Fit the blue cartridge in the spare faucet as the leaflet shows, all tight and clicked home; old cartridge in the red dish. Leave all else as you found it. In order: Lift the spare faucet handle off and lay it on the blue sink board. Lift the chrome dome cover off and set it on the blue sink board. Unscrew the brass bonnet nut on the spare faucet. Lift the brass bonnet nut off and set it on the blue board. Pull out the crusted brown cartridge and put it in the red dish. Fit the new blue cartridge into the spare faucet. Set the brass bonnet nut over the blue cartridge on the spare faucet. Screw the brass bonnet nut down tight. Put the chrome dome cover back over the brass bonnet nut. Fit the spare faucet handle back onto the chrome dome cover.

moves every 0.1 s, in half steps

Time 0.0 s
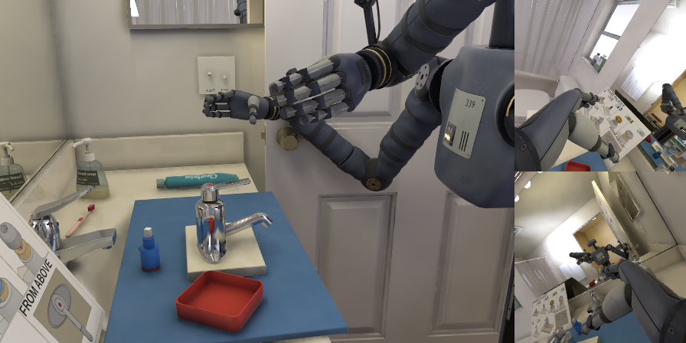C519 R483554529470515406410464523096t515488623i521606624m504606625r487607622l472604602e582606565 L507525410405532496501514599096t515512623i521394624m504394625r487393622l472396602e571479372

hold
R515492494498508500500
R540478487494520499500
R557468481490528499500
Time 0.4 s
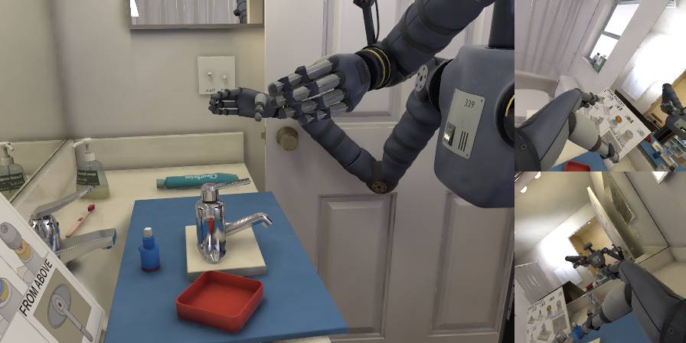C519 R488551528461512409412465533096t515488623i521606624m504606625r487607622l472604602e586608565 L507525410405532496501514599096t515512623i521394624m504394625r487393622l472396602e571479372

R561466478490530499500e538532455
R559466477490530499500e524534437
R555466477490528499500e514532425
R540476485492520501500
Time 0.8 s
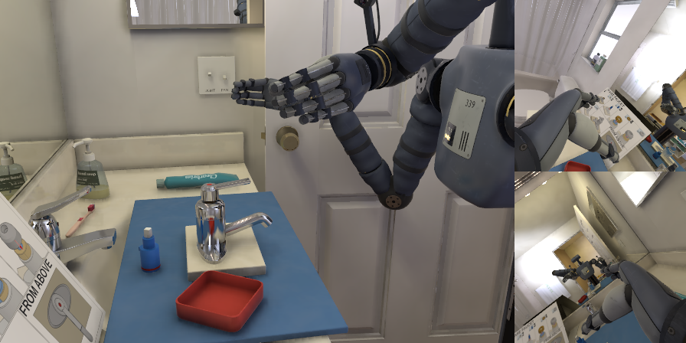C519 R500543524442506419421469554096t515488623i521606624m504606625r487607622l472604602e592615552 L507525410405532496501514599096t515512623i521394624m504394625r487393622l472396602e571479372

R519488494498510502500
R502498500500502500500
R498500502
hold
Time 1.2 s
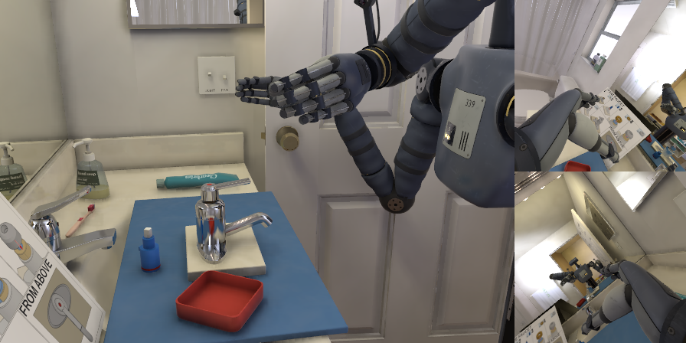C519 R501542524440505420423470556096t515488623i521606624m504606625r487607622l472604602e592616548 L507525410405532496501514599096t515512623i521394624m504394625r487393622l472396602e571479372

hold
B501500500
B510500500
B522500500
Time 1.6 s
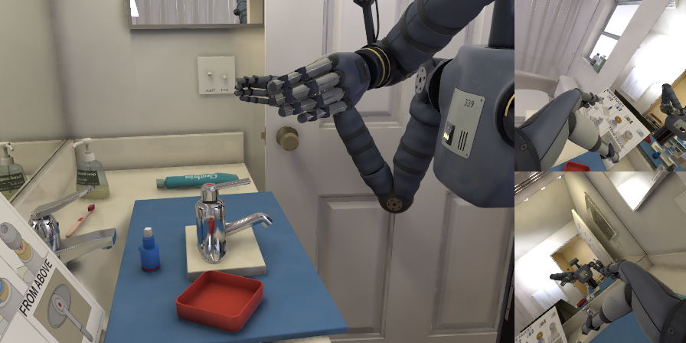C519 R499542524440505420423469556096t515488623i521606624m504606625r487607622l472604602e591616548 L505524410405531496501514599096t515512623i521394624m504394625r487393622l472396602e570479372

B527500500
B521500500
hold
hold
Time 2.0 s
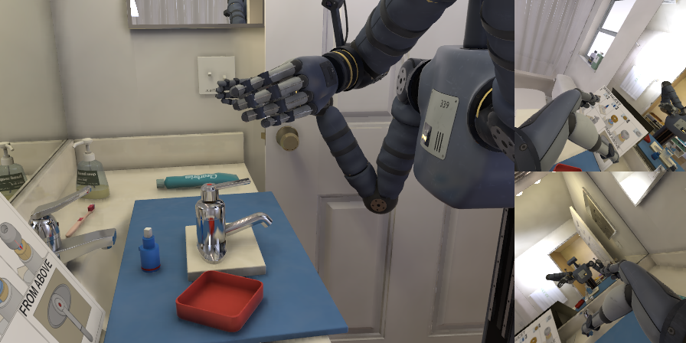C519 R490543523440506420422470556096t515488623i521606624m504606625r487607622l472604602e582616548 L496525410405532496501514599096t515512623i521394624m504394625r487393622l472396602e561479371

hold
hold
hold
hold
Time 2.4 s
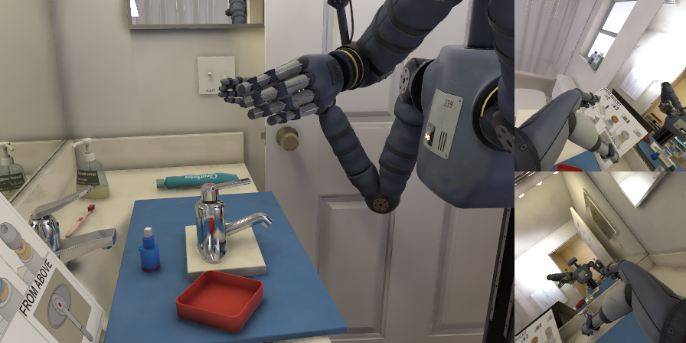C519 R491543523440506420423470556096t515488623i521606624m504606625r487607622l472604602e583616548 L497525410405532496501514599096t515512623i521394624m504394625r487393622l472396602e562479371

hold
hold
hold
hold
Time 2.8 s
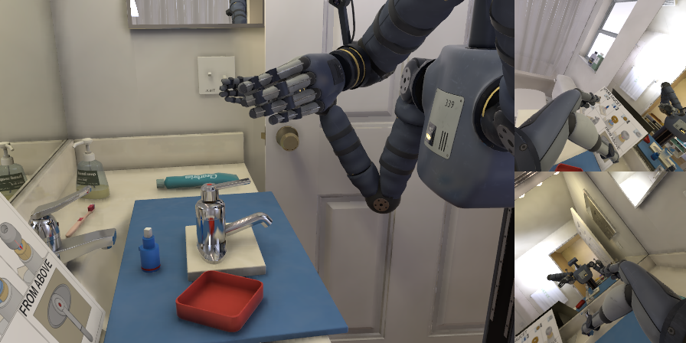C519 R491542523440505420423470556096t515488623i521606624m504606625r487607622l472604602e583616548 L497525410405532496501514599096t515512623i521394624m504394625r487393622l472396602e562479371

hold
Li501500500r500505501
Lm501500500r500528499l501515506
Li502500500m502500500r501560478l505546502
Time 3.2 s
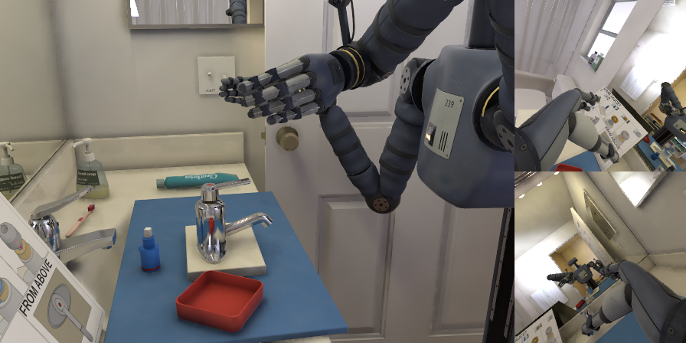C519 R491542523440505420423470556096t515488623i521606624m504606625r487607622l472604602e583616548 L497525410405532496501514599096t515512623i522395624m505394625r487412622l473405606e562479371

Lr502559452l507563478
Lr504534448l506547454
Ll504519457
Lr500500488l500501478
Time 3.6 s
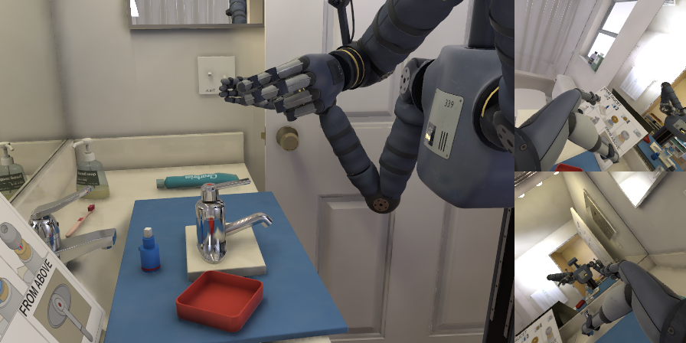C519 R491542523440505420423470556096t515488623i521606624m504606625r487607622l472604602e583616548 L497525410405532496501514599096t515512623i523394624m506394625r490460568l479462563e562479371

Lr500500497l501500496
Ll500500498
L500504502500500498500r500500499
L498512504503502494500l500499498
L497522508506504489500
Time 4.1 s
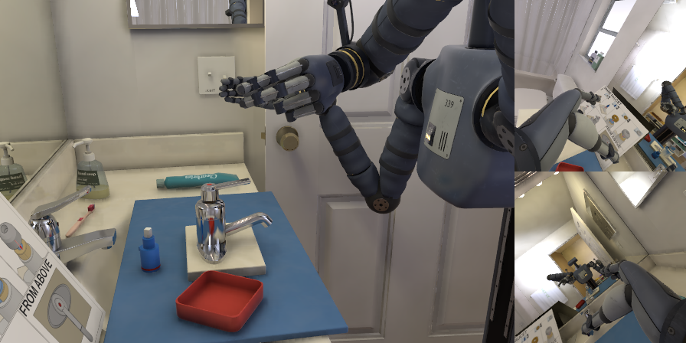C519 R491542523440505420423470556096t515488623i521606624m504606625r487607622l472604602e583616548 L497526410406534497501513599096t515512623i523394624m506394625r490460566l478461560e561479371

L496530512510504483500e494506497
L496540518513506479500e492506499
L497550524515508474500e490508499
L498558530518510470500e488512496
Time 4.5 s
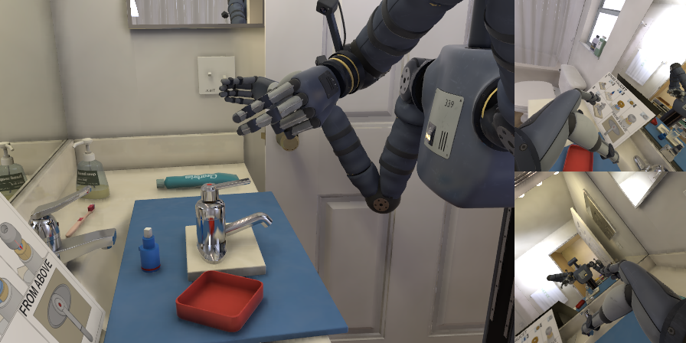C519 R491542523440505420423470556096t515488623i521606624m504606625r487607622l472604602e583616548 L496535414412548505507503600096t515512623i523394624m506394625r490460566l479461560e559480371

L501564536522510467500e485516494
L508570543527512461500e485518494
L515570554532514458500e485520492
L522568565538516458500e483522492
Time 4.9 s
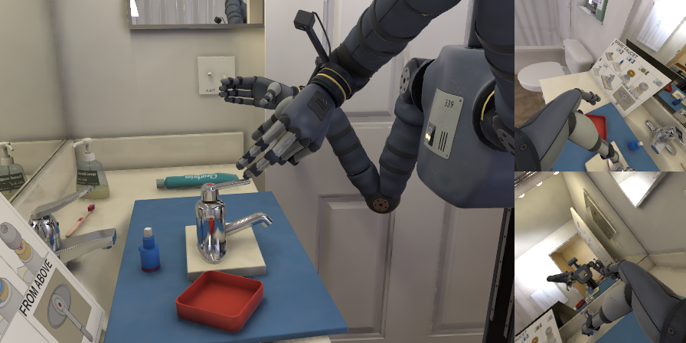C519 R491542523440505420423470556096t515488623i521606624m504606625r487607622l472604602e583616548 L498551425429567523513480597096t515512623i523394624m506394625r490460566l479461560e555484370

L528564576542516457500e481524491
L533556587548516456500e479528491
L540544598554516455500e479530489
L541526606560514455500e479532489
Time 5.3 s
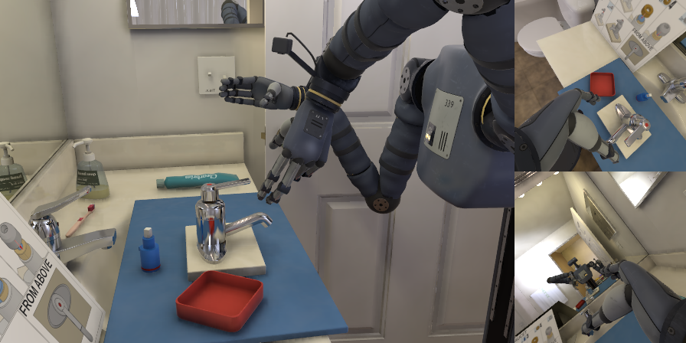C519 R491542523440505420423470556096t515488623i521606624m504606625r487607622l472604602e583616548 L506563445456571555511443582096t515512623i523394624m506394625r490460566l479461560e551490369

L540504612568510456500e479538487
L535482616574508459500e481538488
L526458614578504462500e481540488
L510432608581496464500e479542487
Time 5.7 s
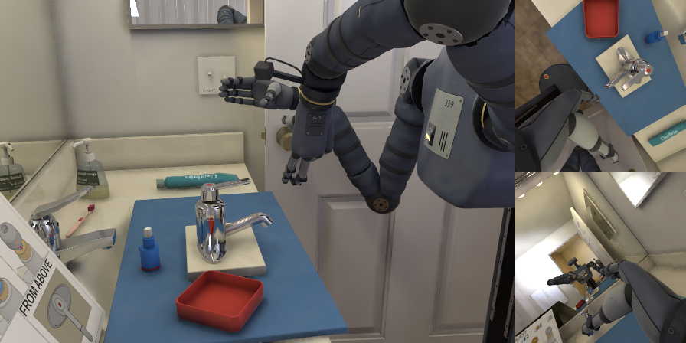C519 R491542523440505420423470556096t515488623i521606624m504606625r487607622l472604602e583616548 L514559471477542588491409541096t515512623i523394624m506394625r490460566l479461560e546497367

L490410595585488469500e479548487
L466394576586482471500e482548486
L445384553589472469500e484552486
L426380527589464463500e482564484
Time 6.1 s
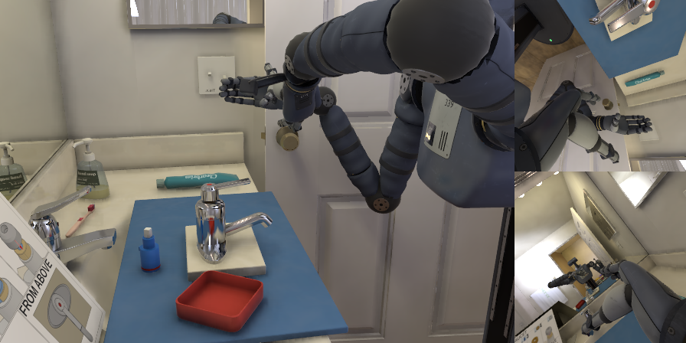C519 R491542523440505420423470556096t515488623i521606624m504606625r487607622l472604602e583616548 L507535489467488593469408477096t515512623i523394624m506394625r490460566l479461560e542506365

L423394500585460452500e482578480
L433420475578464442500e484594480
L447446459571470433500
L452468447564476430500
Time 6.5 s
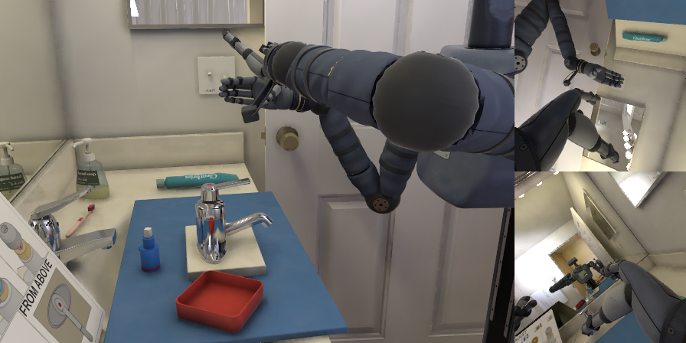C519 R491542523440505420423470556096t515488623i521606624m504606625r487607622l472604602e583616548 L491516484432462563454455423096t515512623i523394624m506394625r490460566l479461560e540523360

L453486440558478429500
Re500500500 L451504429554478428500e515596478
L451520423551478430500e521598480
L454536421545478429500e527590479
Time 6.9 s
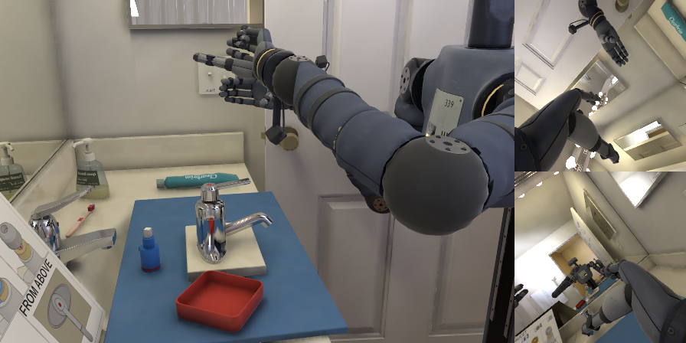C519 R491542523440505420423470556096t515488623i521606624m504606625r487607622l472604602e583616548 L480517468409485538460515410096t515512623i523394624m506394625r490460566l479461560e543542355

L451546425542478427500e524574489
L446546447534474426500e503550506
L442532482521472434500e472516533
L447516519505476446500
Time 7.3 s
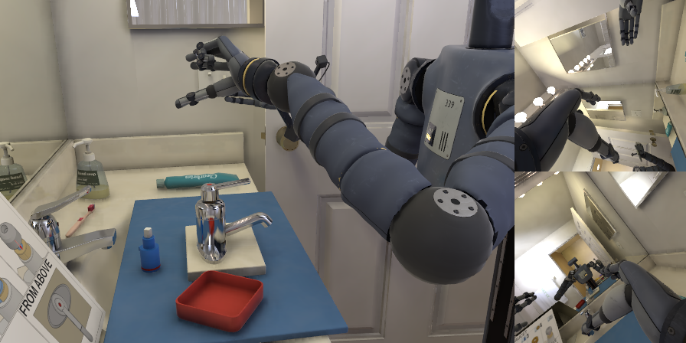C519 R491542523440506420423469556096t515488623i521606624m504606625r487607622l472604602e583616548 L468528456407529521496551414096t515512623i523394624m506394625r490460566l479461560e543552357

L457502539496478455500
L472500543489480458500
L487504539487482460500
L496514528489482458500
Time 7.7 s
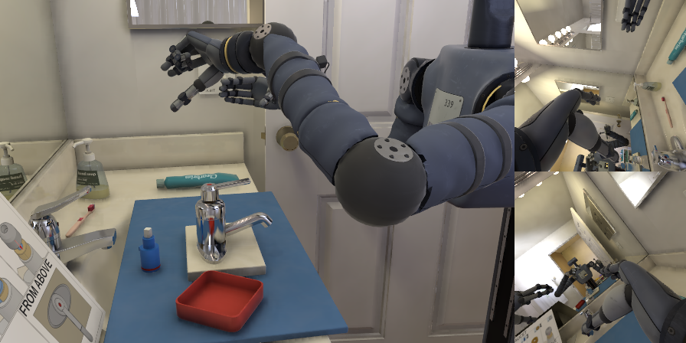C519 R491542523440505420423470556096t515488623i521606624m504606625r487607622l472604602e583616548 L462530463419558505525542413096t515512623i523394624m506394625r490460566l479461560e531542370

L504530515492482453500
L512544502497482447500e481490534
L519556490503484442500e486506526
L526560487505486442500e491520519
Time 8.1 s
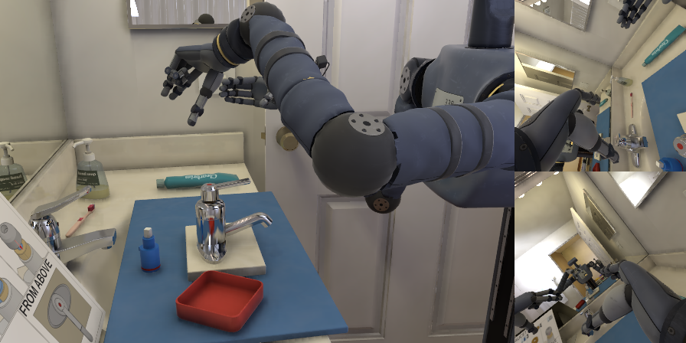C519 R491542523440505420423470556096t515488623i521606624m504606625r487607622l472604602e583616548 L465541464448585495550526417096t515512623i523394624m506394625r490460566l479461560e527539377

L528554485507488446500e494520513
L530548488506492452500e499522504
L528540487505494460500e499520504
L526530489504494466500e499522506
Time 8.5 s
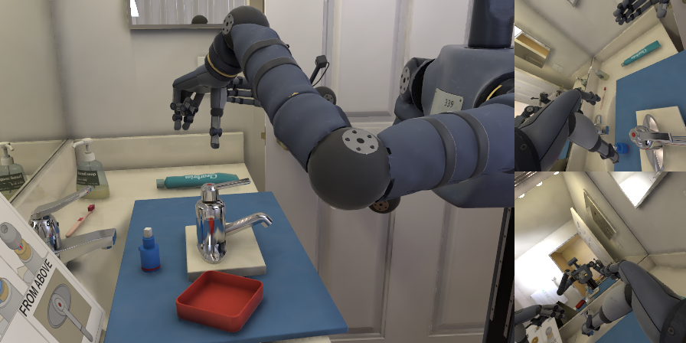C519 R491542523440505420423469556096t515488623i521606624m504606625r487607622l472604602e583616548 L473552461482598498562510422096t515512623i523394624m506394625r490460566l479461560e526543379

L521524491504496472500
L517518494503498478500
L513512496502498484500
L508506499
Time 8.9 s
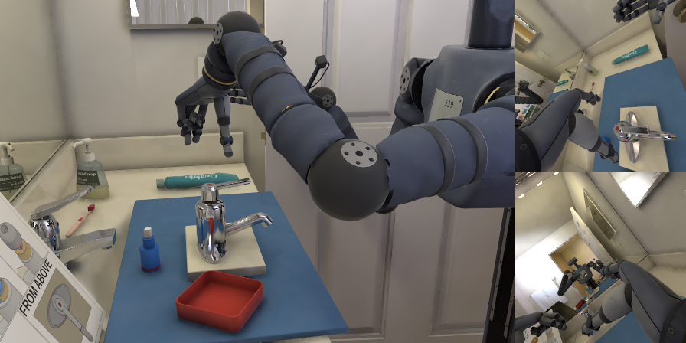C519 R491542523440505420423470556096t515488623i521606624m504606625r487607622l472604602e583616548 L477556460499600500564501423096t515512623i523394624m506394625r490460566l479461560e526546379

hold
hold
L500506498500500498500t500499500i501502501m500501500
L502546496t500491501i500512501m500509500
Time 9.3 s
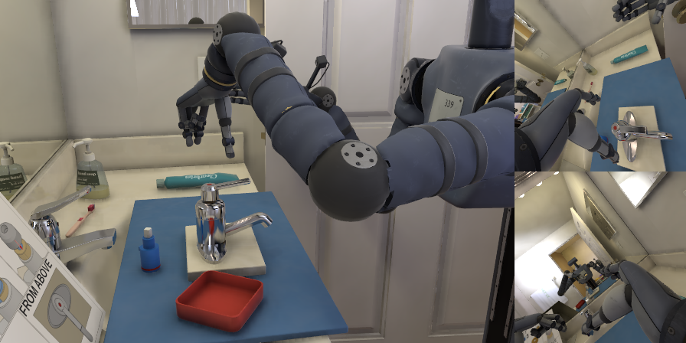C519 R491542523440505420423470556096t515488623i521606624m504606625r487607622l472604602e583616548 L478557460500600500564500424096t515512623i523395624m506394625r490460566l479461560e526547379

L504582497t500488501i500514501m500512500
L502564496t500486501i500512500m500512500
L500522498t500489500i500510499m500512500
L502502500498502500500t500489500i500504500m500512500
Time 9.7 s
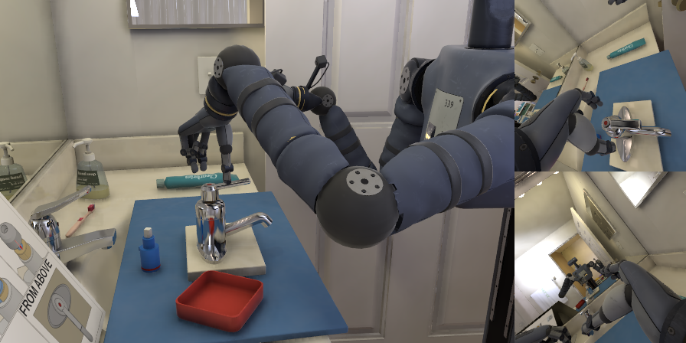C519 R491542523440506420423470556096t515488623i521606624m504606625r487607622l472604602e583616548 L478569459500600501565500424072t515497624i523411625m506408625r490460566l479461560e529554377

Lt500494500i500505500m500505500
L500498500500500500500t500495500i500504500m500504500
Lt500489499i500507500m500504499r500500499l500500499
L500500500t500499500i500502500m500502500r500499500l501500500
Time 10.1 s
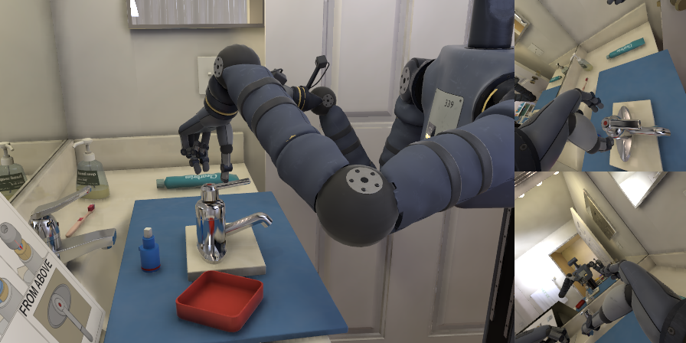C519 R491542523440505420423470556096t515488623i521606624m504606625r487607622l472604602e583616548 L478569459501600500564500423056t515488624i523417625m506416625r490460566l479461560e529553377

Lr500500501
Lt500498500i500504500m500504500r500500501
L498510500t500496500
L496520501i500505500m500505500
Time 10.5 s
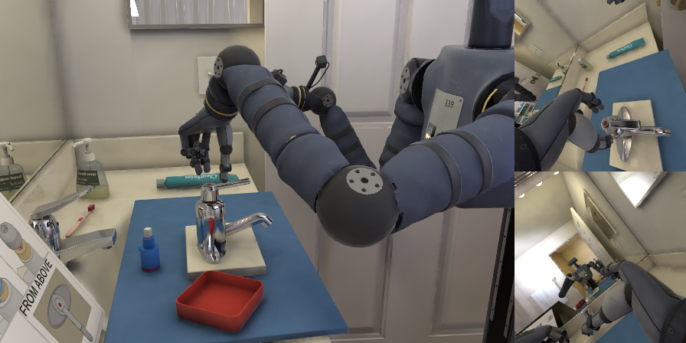C519 R491542523440505420423470556096t515488623i521606624m504606625r487607622l472604602e583616548 L478569459500600500564500423049t515485624i523421625m506420625r490460566l479461560e529554377

L496528501t500496500i500505500m500504500
L496530501t500496500i500505500m500504500
L496528499i500505500m501505500
L498524498t500496500i500505500m501504500
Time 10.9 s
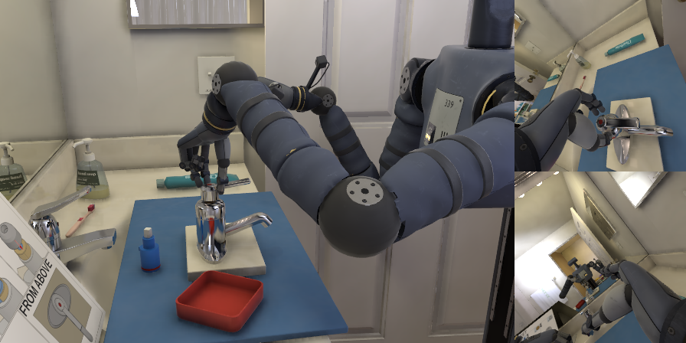C519 R491542523440505420423470556096t515488623i521606624m504606625r487607622l472604602e583616548 L477576459501600500564499423039t515481624i523427625m506425625r490460566l479461560e530557377

L500516500t500496500i500505500m500504500
L502510500t500496500i500505500m500504500
Lt500496500i500505500m500504500
Lt500496500i501500500m500499500
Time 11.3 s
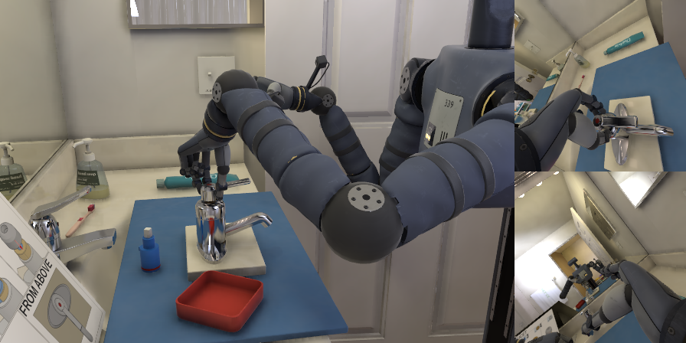C519 R491542523440505420423470556096t515488623i521606624m504606625r487607622l472604602e583616548 L477578459500600500564500423031t515476624i524432626m506429625r490460566l479461560e530559377

Lt500496500i500499500m500499500
L500500498t499500500i500501500m500501500
Lt500490497i499509498m500508498r500500498l500500499
Lt501482495i498513497m499512497r500500497l500500497
